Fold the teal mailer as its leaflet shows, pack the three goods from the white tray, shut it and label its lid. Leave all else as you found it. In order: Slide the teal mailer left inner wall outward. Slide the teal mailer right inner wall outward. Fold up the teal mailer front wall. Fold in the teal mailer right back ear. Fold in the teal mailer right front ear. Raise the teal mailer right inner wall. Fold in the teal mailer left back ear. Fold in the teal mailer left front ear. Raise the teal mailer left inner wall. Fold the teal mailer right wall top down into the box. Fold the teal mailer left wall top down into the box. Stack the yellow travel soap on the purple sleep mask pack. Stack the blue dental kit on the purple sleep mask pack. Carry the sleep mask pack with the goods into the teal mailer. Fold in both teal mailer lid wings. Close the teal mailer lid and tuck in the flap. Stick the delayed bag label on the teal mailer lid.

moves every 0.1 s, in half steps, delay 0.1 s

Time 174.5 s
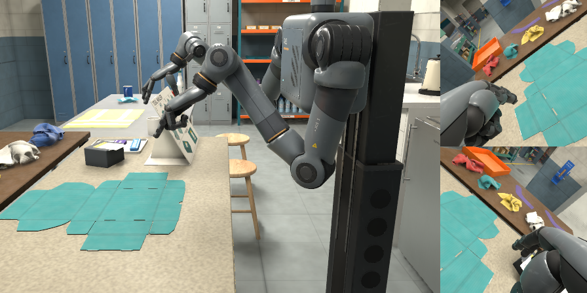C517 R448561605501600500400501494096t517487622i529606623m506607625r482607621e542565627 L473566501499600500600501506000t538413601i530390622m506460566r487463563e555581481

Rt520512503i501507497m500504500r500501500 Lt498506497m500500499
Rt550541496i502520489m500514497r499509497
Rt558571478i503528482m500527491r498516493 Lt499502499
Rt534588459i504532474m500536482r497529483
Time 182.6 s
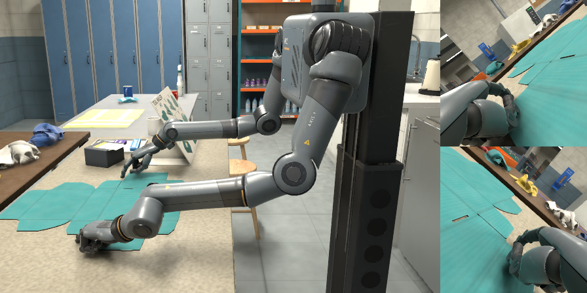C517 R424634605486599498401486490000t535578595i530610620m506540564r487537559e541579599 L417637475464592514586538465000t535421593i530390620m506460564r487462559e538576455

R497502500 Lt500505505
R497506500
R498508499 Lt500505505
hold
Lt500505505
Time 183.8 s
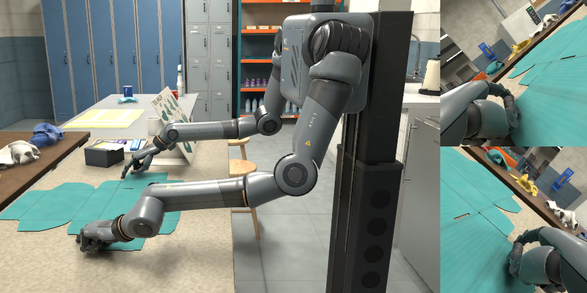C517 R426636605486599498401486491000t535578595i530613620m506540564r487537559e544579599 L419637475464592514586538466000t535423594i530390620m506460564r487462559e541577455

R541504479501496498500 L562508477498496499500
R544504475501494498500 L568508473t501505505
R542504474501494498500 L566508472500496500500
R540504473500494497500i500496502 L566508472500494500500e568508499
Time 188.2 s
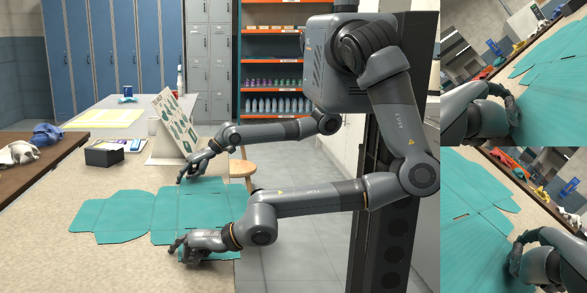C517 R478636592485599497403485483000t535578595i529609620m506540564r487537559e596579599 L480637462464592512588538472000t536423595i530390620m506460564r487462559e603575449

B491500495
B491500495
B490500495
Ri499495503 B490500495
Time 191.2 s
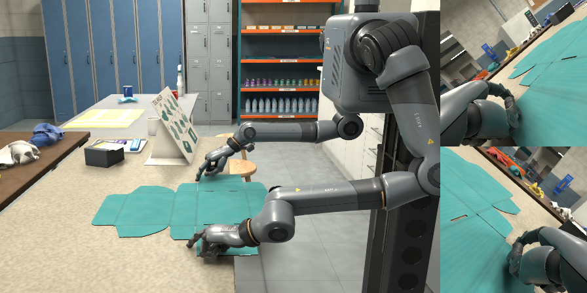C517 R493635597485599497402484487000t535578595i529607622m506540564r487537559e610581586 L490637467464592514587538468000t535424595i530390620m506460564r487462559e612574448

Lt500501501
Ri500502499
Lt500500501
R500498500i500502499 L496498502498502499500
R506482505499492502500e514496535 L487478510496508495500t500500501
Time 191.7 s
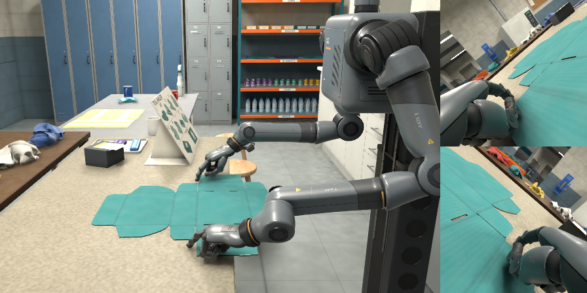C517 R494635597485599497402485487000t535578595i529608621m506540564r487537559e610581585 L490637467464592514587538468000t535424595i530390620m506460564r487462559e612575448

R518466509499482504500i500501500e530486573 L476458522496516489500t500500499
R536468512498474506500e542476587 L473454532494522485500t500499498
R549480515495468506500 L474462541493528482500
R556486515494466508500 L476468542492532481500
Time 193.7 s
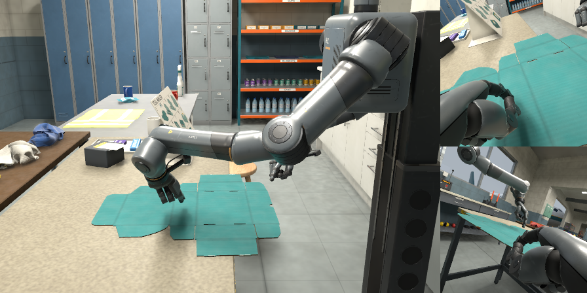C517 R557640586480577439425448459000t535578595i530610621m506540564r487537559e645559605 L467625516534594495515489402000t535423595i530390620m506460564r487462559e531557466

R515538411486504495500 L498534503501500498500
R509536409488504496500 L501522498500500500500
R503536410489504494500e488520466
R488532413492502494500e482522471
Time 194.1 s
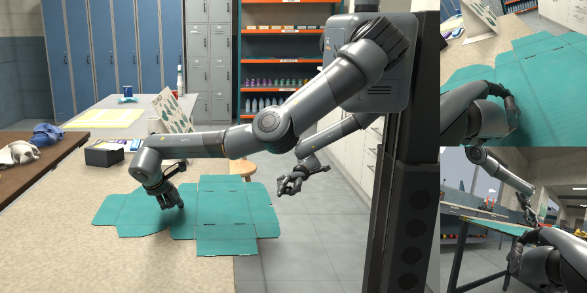C517 R561648566481571432421447468000t535578595i530610621m506540564r487537559e643563596 L467630517535594495514490401000t535423595i530389620m506460564r487462559e530555469

R474528418494502495500e475526476
R456522422496502499500e466528495 L500506500i500501501
R448508433e466524505
R462468461501500498500
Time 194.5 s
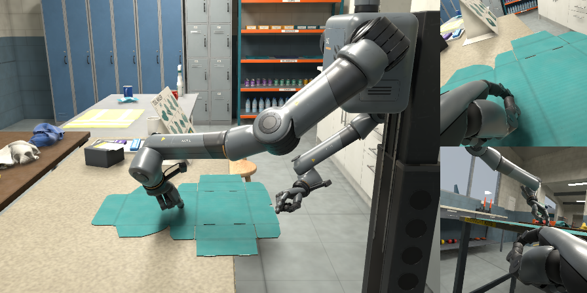C517 R553654548481568429420448471000t535578595i530610621m506540564r487537559e636569594 L467630517535594496514490401000t535423595i530390621m506460564r487462559e530556469

R483430490
R489412502
R483410502
R476412502501500498500
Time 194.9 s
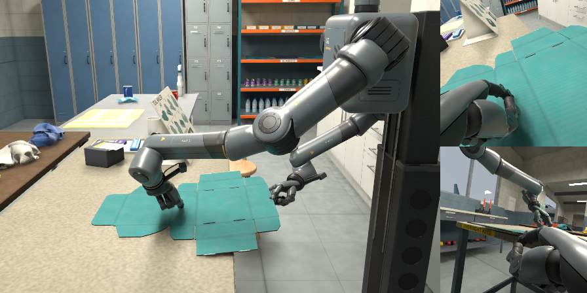C517 R549639545482569430419449470000t535578595i529609621m506540564r487537559e643563599 L467630517535594496514491401000t535423595i530389621m506460564r487462559e530556469

R469416502i500501499
R460418500501500498500 L501510498
R454422498i500502499 Li500501500
R446426495501502498500i500503499
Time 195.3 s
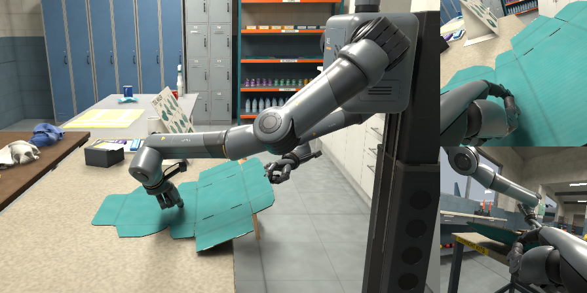C517 R542620545483570431419450469000t535578595i529609621m506540564r487537559e644559607 L467630517534594496514491401000t535423595i530389621m506460564r487462559e530555469

R443434489
R438438486503500500500
R434442485504500498500 Li500502501
R431446488504500498500e460542467
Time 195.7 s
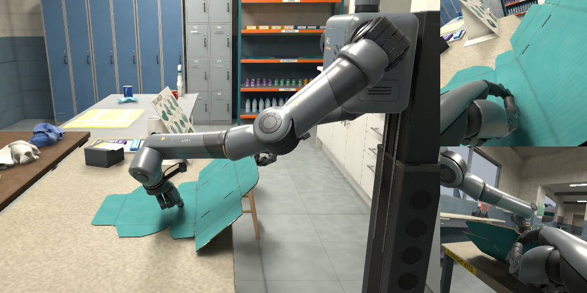C517 R529606543482571432419450469000t535578595i530610620m506540564r487537559e637565608 L467630517534594497514491401000t535423595i530389620m506460564r487462559e530556469

R428450493506500499500e451546465
R422454497507500498500e436546472
R419460501510500497500e426544479
R416466505510500497500
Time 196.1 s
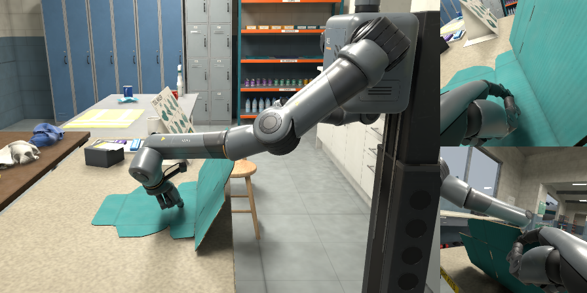C517 R515596541484574435419453467000t535578595i529610621m506540564r487537559e628572603 L467630517534594497514491401000t535423595i530389620m506460564r487462559e530556469

R420472503508500499500 Li500503501
R449482501506502499500
hold
hold
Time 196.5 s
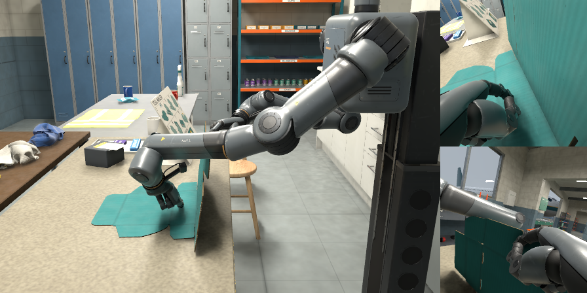C517 R500590542485578439418456464000t535578595i529609621m506540564r487537559e611579601 L466630517535594497514491401000t535423595i530390620m506460564r487462559e530555469

R499500502i500503499
hold
Ri500504498
R504504501 Li500503501
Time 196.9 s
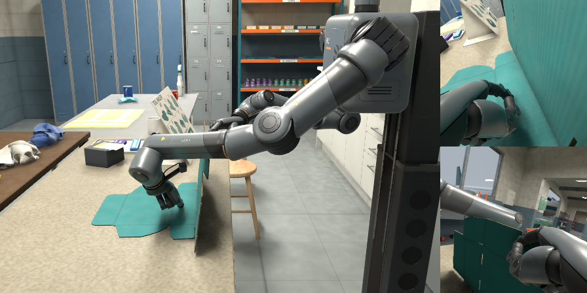C517 R500590542485578439418456464000t535578595i529609621m506540564r487537559e611579601 L467630517534594496514491401000t535423595i530390620m506460564r487462559e530555469

R536516499494500501500
R568528499489500502500 Li500504501
R583536500489500502500e591462509
R583542500490500503500e583456513
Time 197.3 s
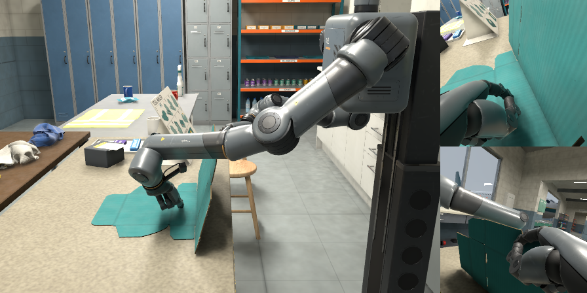C517 R513595542483574435418453467000t535578595i530612619m506540564r487537559e625573602 L467630517535594496514491401000t535423595i530390620m506460564r487462559e530555469

R576548505492500501500i500501500e571454526
R573552510493500500500e556454532
R569556515 Li500504502
R565560514497500500500i500499501
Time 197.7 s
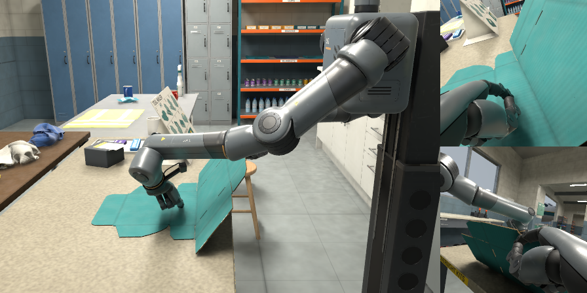C517 R529606544482571432419450469000t535578595i530612620m506540564r487537559e639563608 L467630517535594496514491401000t535423595i530390620m506460564r487462559e530556469

R562566511e526470512
R557568508497498500500i500498501e524482491 L502504497
R545568504 L518486499496496502500
R533566500 L537464501498494506500
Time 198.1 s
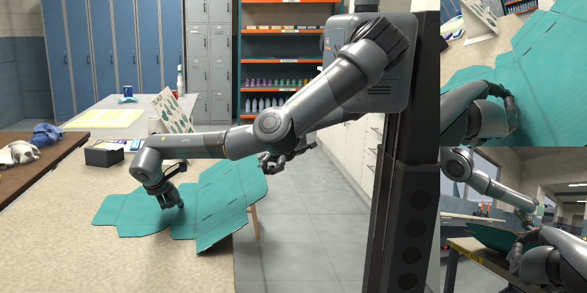C517 R542621546482570430419449470000t535578595i530611621m506540564r487537559e644559608 L468629517534594496515490402000t535423595i529393622m506460564r487462559e532558466

R531568498499500502500 L554456501500490510500i500499499
R530574497 L572460501500488510500i500497499
R526578499 L579472505500486513500
R519582502 L578486506500486513500
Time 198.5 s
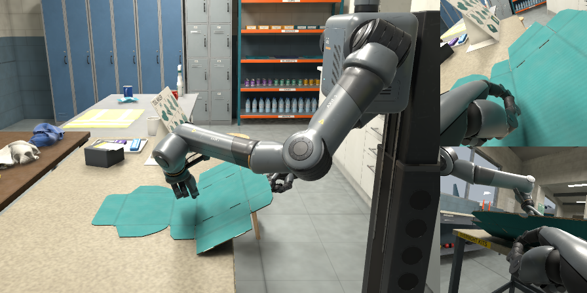C517 R548637545481569430419448471000t535578595i530610621m506540564r487537559e643563600 L482621518525597499524492403000t535423594i529391621m506460564r487462559e549568450

R512584501498500499500 L572500504499486512500i500499500
R508584499 L563512503498486513500
R506562499500498500500 L552522501499488514500
R503526500 L541526499496490515500
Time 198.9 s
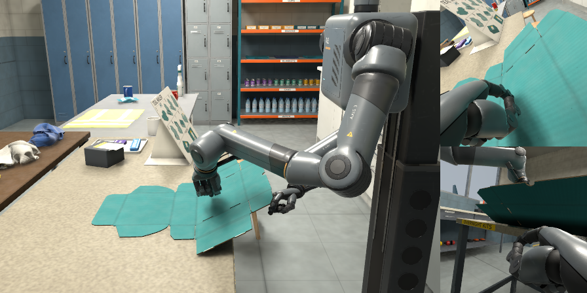C517 R550652545481568429419448472000t535578595i530610621m506540564r487537559e637568595 L494622519517599500534494406000t535423595i530390621m506460564r487462559e563572444

L527528498495494514500
L515530496495498514500
L503532492492504511500
L494530491490508507500
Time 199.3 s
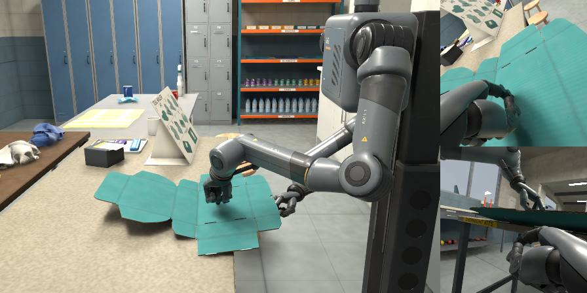C517 R550654545482568429420448471000t535578595i530610621m506540564r487537559e635570594 L499629518505600495537494407000t535423595i530390621m506460564r487462559e573574442

L490520493492508504500
Li500502500
L498516496
hold
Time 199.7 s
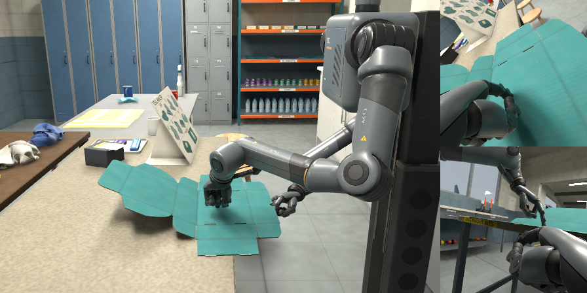C517 R551654545482568429420448471000t535578595i530610621m506540564r487537559e635570594 L498630517502600494533494406000t535423595i530387619m506460564r487462559e572574442

hold
hold
R499502502
R499502504 Li500504502
hold
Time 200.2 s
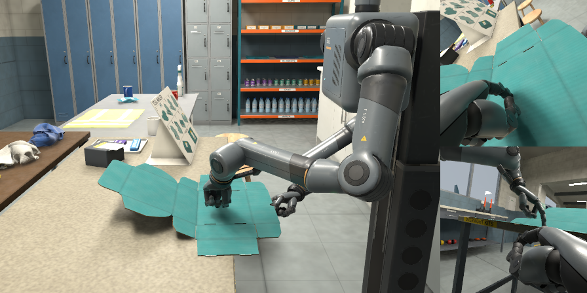C517 R551654545482568429420448471000t535578595i530610621m506540564r487537559e635570594 L498630517502600495533494406000t535423595i530387619m506460564r487462559e572574442

Li499505502
Li499506503
Li499507503
R497494500 L496514495492502497500i499508503
R492466501503500500500 L488514496492514497500
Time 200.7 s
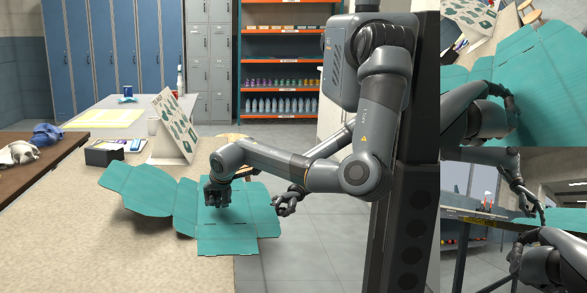C517 R551654545482568429420448471000t535578595i530610621m506540564r487537559e635570594 L498630517502600495533495406000t535423595i530388620m506460564r487462559e572574442

R484438501505500496500 L484514495493526500500i499508503
R475430496508500496500e526472542 L481514496493532500500i499508503e455490506
R464430491511500496500 L484514495491530498500
R455436486516500495500i500502499 L492516497492518497500i499509503
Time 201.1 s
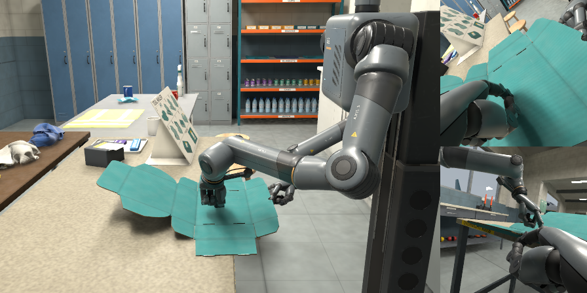C517 R548642545484572433419451468000t535578595i529607622m506540564r487537559e640565600 L494630517500600495514495401000t535423595i530389620m506460564r487462559e565572442

R448444486522500494500e487492543 L501516496492508497500
R446452489525498496500i500502498e489508502
R445460493530496497500i500503498e495520456
R440472500532496497500
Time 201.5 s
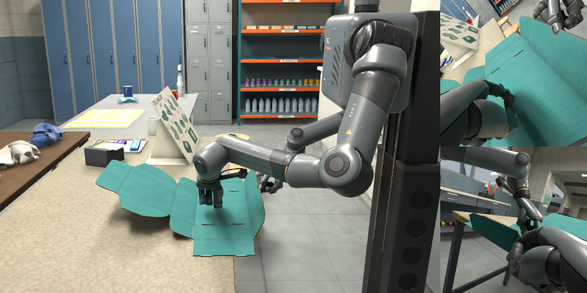C517 R537631544488584448418462457000t535578595i529605622m506540564r487537559e639565604 L493630517500600495509495401000t535423595i530389620m506460564r487462559e562571442

R435482506534494498500i501506498 Li499508503
R440496510533490500500 Li499509503
R444506511530490500500i501508497
R451520508524492501500i501509497
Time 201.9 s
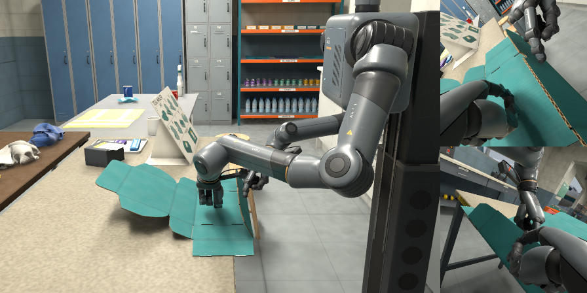C517 R525629545491594468422474444000t535578595i529605622m506540564r487537559e631572596 L493630517500600495510495401000t535423595i530389620m506460564r487462559e562571442

R461530505517494500500i501508497
R474528505511496498500
Ri501505498
Ri500501500
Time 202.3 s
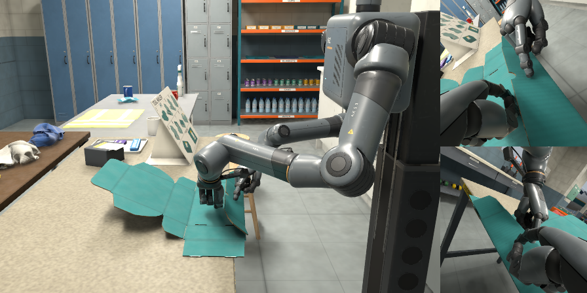C517 R521631546490596473425475438000t535578595i530613618m506540564r487537559e625574597 L493630517499600494510494401000t535423595i529391621m506460564r487462559e562571442

hold
Ri500500501 Li499507502
hold
Ri500502500 Li499506502
R492516501i500499501 L504518498492502497500
R508500506496510492500i500500501 L510518497492492497500
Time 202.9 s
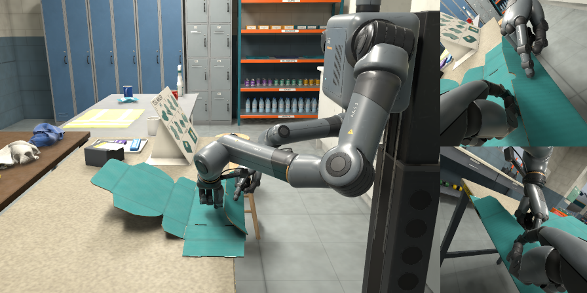C517 R521631546490596473426474438000t535578595i530614619m506540564r487537559e625574598 L493630517500600494510495401000t535423595i529391621m506460564r487462559e562571442

R528480513486516492500 L520518497492478497500
R543474523479518492500e558466503 L524518498492470497500i500505501
R552480534476516495500i500497501e560458520 L524516498491468498500
R552480547482510497500i500498500e555452537 L517516500490478497500i500505501
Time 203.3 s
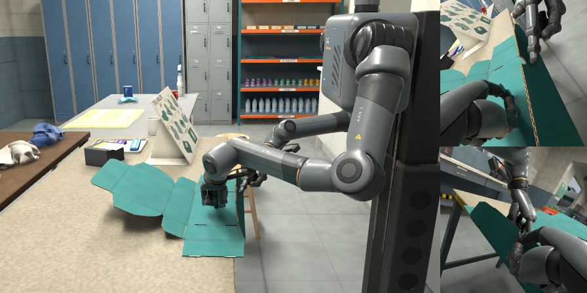C517 R528627549490592462419470449000t535578595i530614620m506540564r487537559e633570599 L496630517501600496528495404000t535423595i529391621m506460564r487462559e568573442

R548472559494502498500i500497500
R526468565504494501500i500500499 L504516498492500497500
R502472567510484507500i500499500
R481478566513476512500 Li500504502
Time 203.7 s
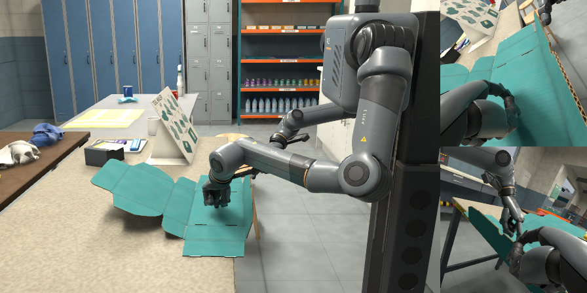C517 R536619564488591460422467447000t535578595i530610620m506540564r487537559e642557615 L497630517501600495534495406000t535423595i529391620m506460564r487462559e572574442

R462484564515472514500e449488574
R453488565515470516500e442494564 L504516495492500497500
R452488564515470516500
R452486564515470516500 L502516497i500504502
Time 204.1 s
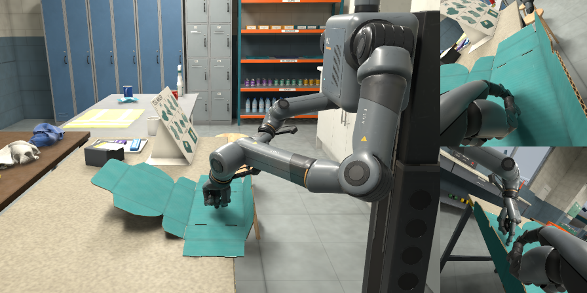C517 R527616579485594468440466428000t535578595i530610621m506540564r487537559e630555630 L497630517501600495534495406000t535423595i529391621m506460564r487462559e573574442

R452486564515472516500
R449490561513474512500
R443496559512476507500
R431508555510484497500 Li500504501
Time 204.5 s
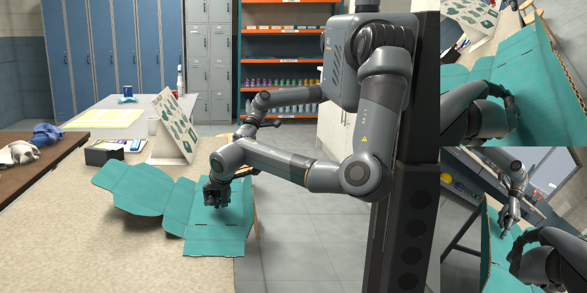C517 R518613591481595474457468415000t535578595i530610621m506540564r487537559e621554636 L497630517501600495534495406000t535423595i529390621m506460564r487462559e573574442

R417522550508492486500 Li500503501
R408530546507498478500 Li500504501
R405534543506502475500
R405536543506502475500
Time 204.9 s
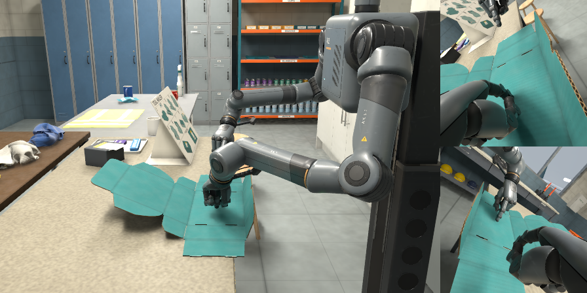C517 R500618602494597478459477412000t535578595i530610621m506540564r487537559e599557640 L497630517501600495534495406000t535423594i530390621m506460564r487462559e573574442

R407534543506502475500
R437522530505502484500
R474508511
R498502503
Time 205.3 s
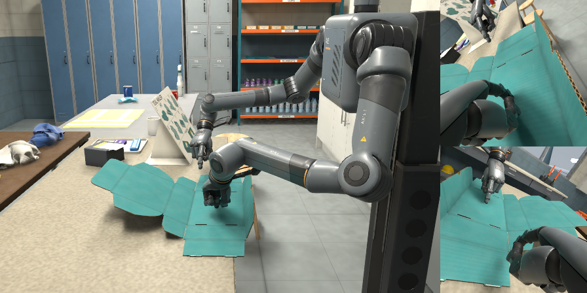C517 R485623609509598480455486412000t535578595i530610621m506540564r487537559e574558636 L497630517502600496534495406000t535423595i530390621m506460564r487462559e573574442

hold
hold
hold
R455524506500504493500
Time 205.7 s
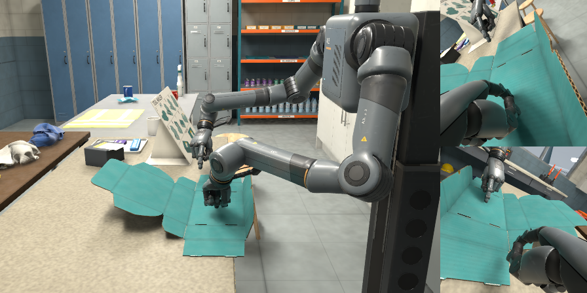C517 R485623609508598481455486412000t535578595i530610621m506540564r487537559e574558636 L497630517501600495534495406000t535423595i530390620m506460564r487462559e573574442

R417546510501506488500
R414548495501506488500
R431540478502504491500
R464522458500502493500
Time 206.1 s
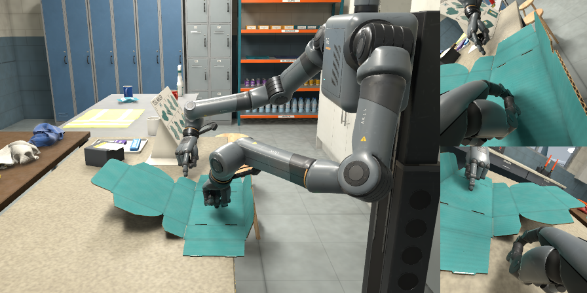C517 R469633608515597480451490414000t535577595i530610621m506540564r487537559e550556623 L497630517502600495534495406000t535423594i530390620m506460564r487462559e573574442

R493504447
R522486454502502504500
R547468471502502511500
R563466480500500520500 Li499505503
